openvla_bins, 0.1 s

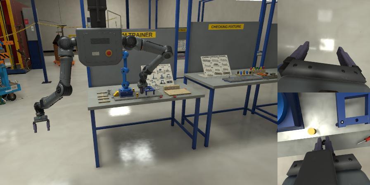R 34 -6 2010, -5 76 65, 95 -17 26, 13. L -819 321 1597, 16 98 -10, -98 14 -13, 94. Base. Camera 1456, -2 -95 -31

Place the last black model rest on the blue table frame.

134 117 130 127 129 129 1 128 128 128 128 128 128 255 128 128 128
